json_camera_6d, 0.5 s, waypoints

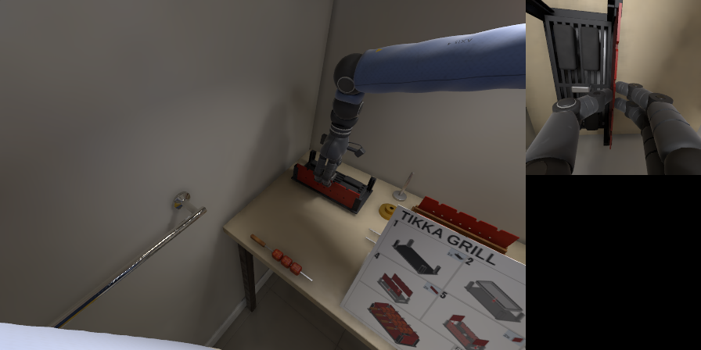R 217 11 814, -5 76 65, -64 47 -60, 0, tips 0 -12 176, 15 11 178, -15 11 178. Base. Camera 662, 0 -72 -69
{"arm": {"position": [0.217, 0.011, 0.814], "rotation": [0.763, 0.444, -0.470, -0.645, 0.472, -0.602], "gripper": 0.000, "thumb": [0.000, -0.012, 0.176], "index": [0.015, 0.011, 0.178], "middle": [-0.015, 0.011, 0.178]}, "base": [0.000, 0.000, 0.000]}

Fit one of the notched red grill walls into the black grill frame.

{"arm": {"position": [0.216, 0.012, 0.814], "rotation": [0.763, 0.445, -0.468, -0.645, 0.472, -0.601], "gripper": 0.012, "thumb": [0.000, -0.017, 0.176], "index": [0.015, 0.016, 0.178], "middle": [-0.015, 0.016, 0.178]}, "base": [0.000, 0.000, 0.000]}
